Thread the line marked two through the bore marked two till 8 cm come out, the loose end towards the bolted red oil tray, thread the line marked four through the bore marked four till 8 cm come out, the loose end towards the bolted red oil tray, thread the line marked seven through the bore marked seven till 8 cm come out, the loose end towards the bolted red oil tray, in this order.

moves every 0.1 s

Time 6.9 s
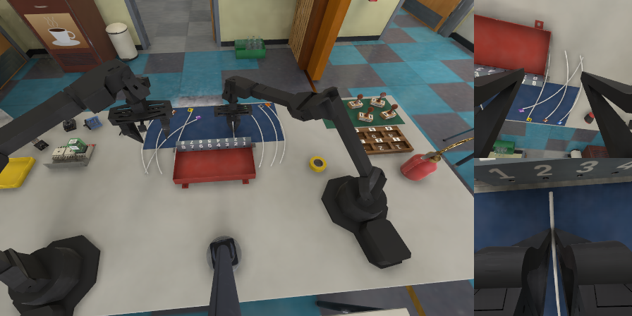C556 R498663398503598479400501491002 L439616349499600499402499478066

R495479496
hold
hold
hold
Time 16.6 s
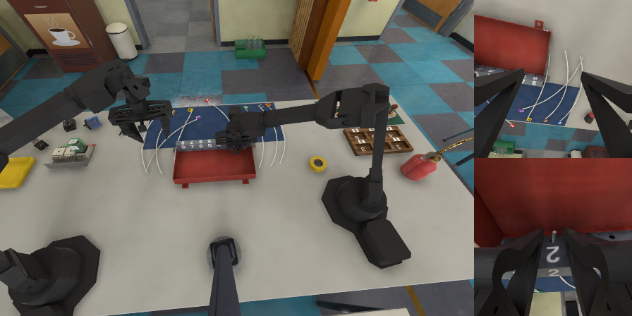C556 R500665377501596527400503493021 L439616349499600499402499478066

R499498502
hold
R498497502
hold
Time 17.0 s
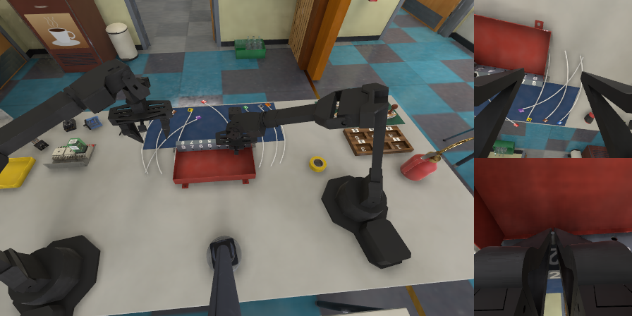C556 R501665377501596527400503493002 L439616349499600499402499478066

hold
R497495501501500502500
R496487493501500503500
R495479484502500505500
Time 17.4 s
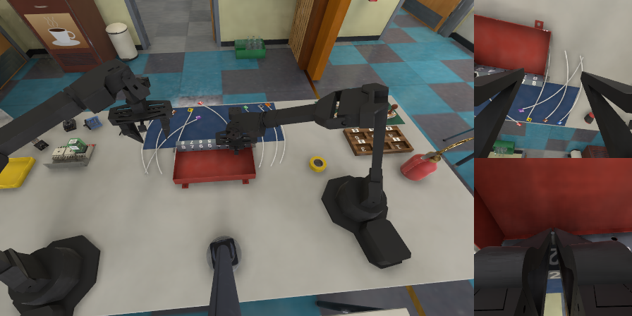C556 R501665377501596527400503493002 L439616349499600499402499478066

R496477473
R496475465
R497476464
R498478465
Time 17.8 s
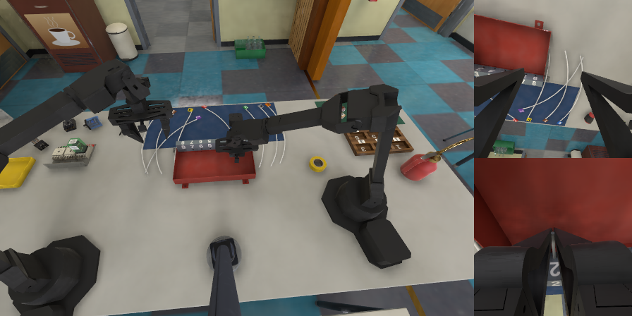C556 R501664367501596527400503494002 L439616349499600499402499478066

R499479469
R500480474502499504500
R500481482
hold
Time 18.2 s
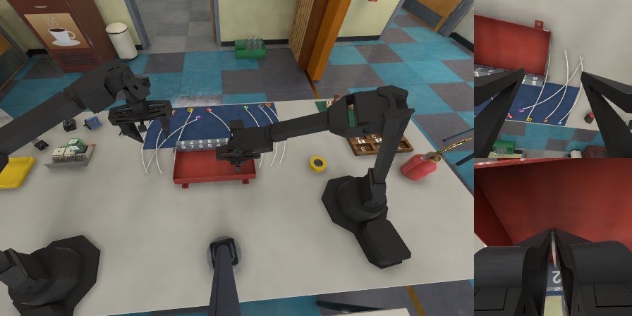C556 R502663359501596527400503493002 L439616349499600499402499478066

hold
hold
hold
R496483500502499504514 L499501504504500494460
L498513508507501490460
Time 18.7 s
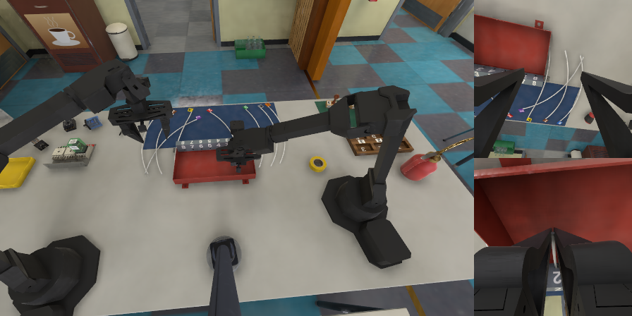C556 R502663359501596527400503493005 L440617349500600499402500478062

R496482500 L495531513509501486460
R496479500501500504500 L493542516510501483461
R496465502499500505500 L492552518509500483500
R496448506497501506500 L492558518507500485500
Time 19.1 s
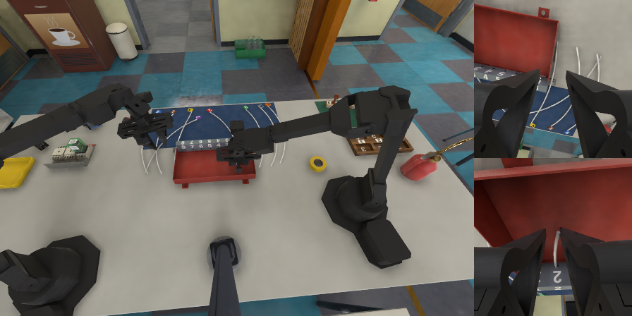C556 R502663358501596527400503493016 L439630353511599504403512480030

R500430513494500506500 L493553516507500486500
R509422521491501506500 L494548513506500488500
R525428528490500504500 L495541511504499490500
R540441535489501503500 L495532510503499492500
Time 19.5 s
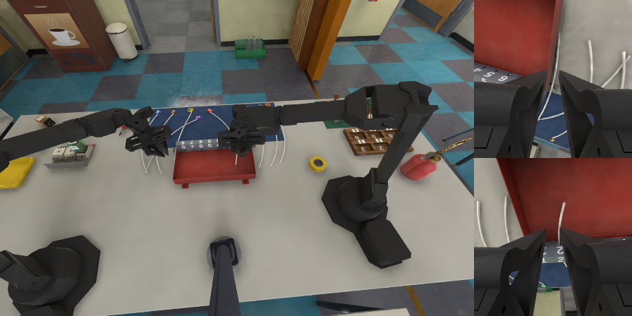C556 R505649361501598519400503492016 L437648357525596510405526483014

R549453540490501502500 L497520507
R551460542490501503500 L498511505502499497500
R548463541492501504500
R542464538494501505500
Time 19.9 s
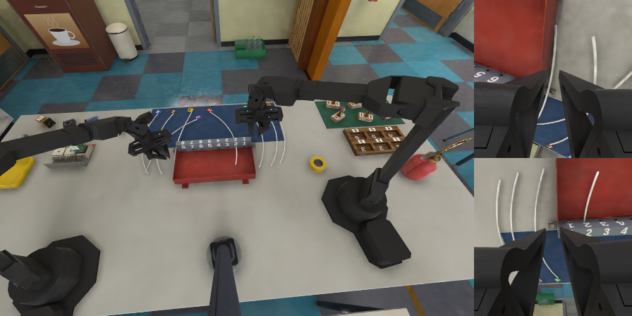C556 R520638374502600505401503490016 L436655359530595512407532483014

R535466533496501505500
R528468528498501505500
R519472519
hold
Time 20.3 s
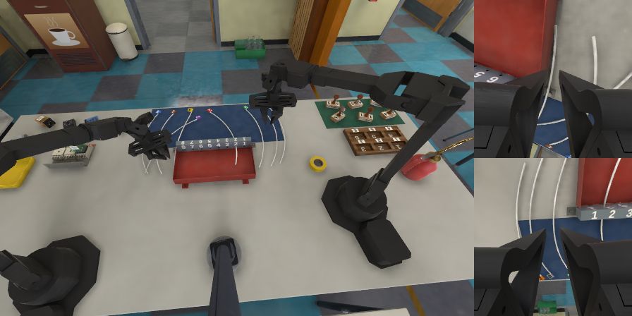C556 R531634383501600498400501491016 L436655359530595512407532483014

hold
hold
R499482503 L503508502501503499500
L506518502501505499500
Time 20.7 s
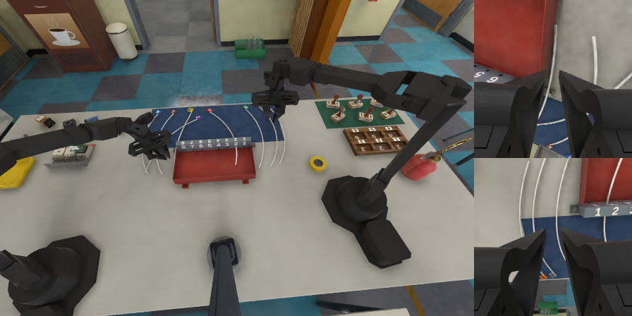C556 R532633383501600498400501491016 L436655359530595512407532483014

L509525502501505500500
L510524502
L509516501
hold
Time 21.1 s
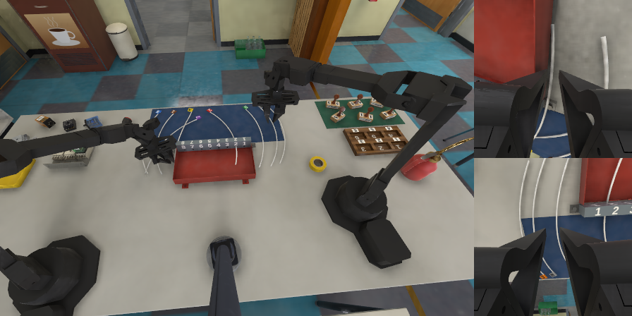C556 R532633383501600498400501491016 L438663360530595510406531487014

hold
hold
L502500502
L502503503
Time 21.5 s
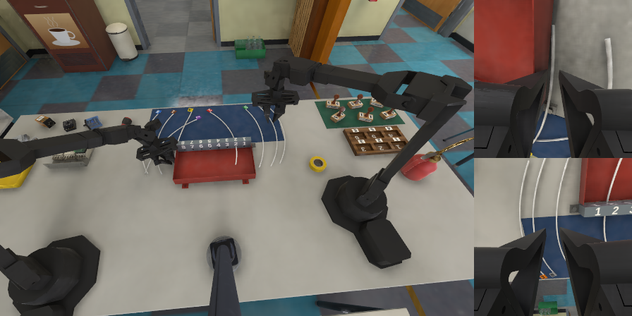C556 R532633383501600498400501491016 L438664360530595511406531487013

L502505503
L502505502
L503504501
hold
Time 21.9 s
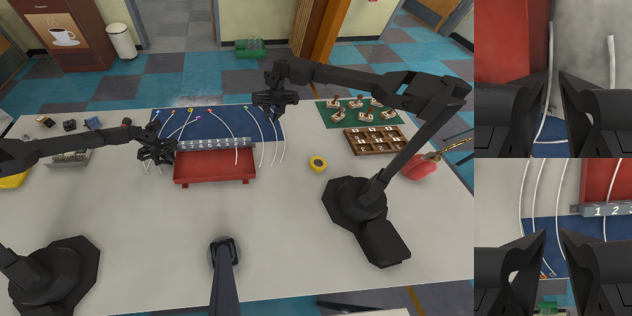C556 R532633383501600498400501491016 L438665360530595511406531488013

L503501500500500499500
hold
hold
hold
L503500500500500499487
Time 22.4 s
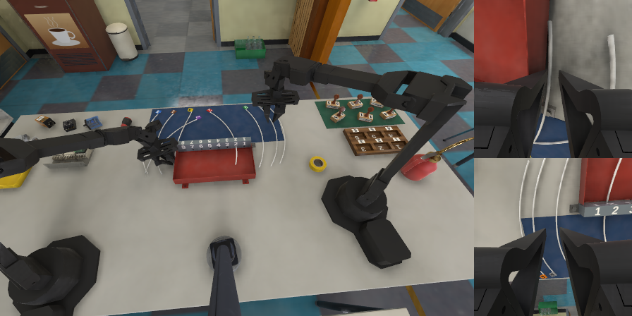C556 R532633383501600498400501491016 L438666360530595511406532487013

hold
hold
hold
hold
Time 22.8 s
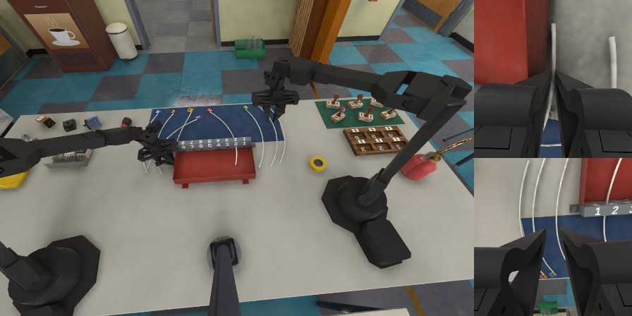C556 R532633384501600498400501491016 L438666360530595510406532487002

L503498501
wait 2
L503493502
L502468506503500498500
L500439512505500497500
L498411518507501494500
L497392523509501490500
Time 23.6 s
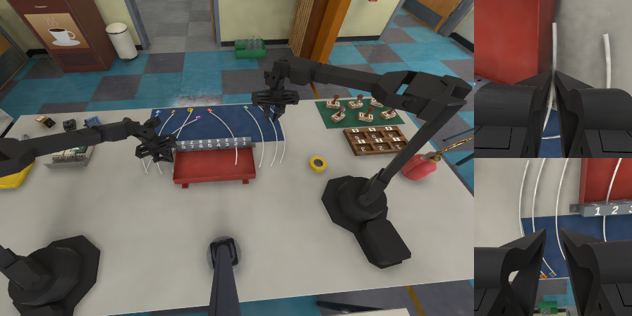C556 R532633384501600498400501491016 L438658361531595509406532487002

L499390524508501488500
L504395526507502486500
L516413534505501486500
L529432544504501485500
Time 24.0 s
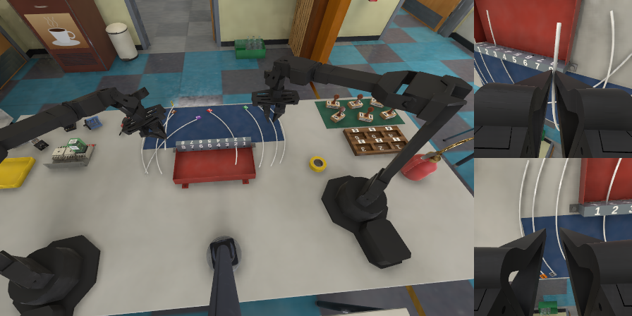C556 R532633384501600498400501491016 L438635367540591511409541490002

L544457552503502486500
L555482557501502487500
L561500558502502487500
L564515556503502487500
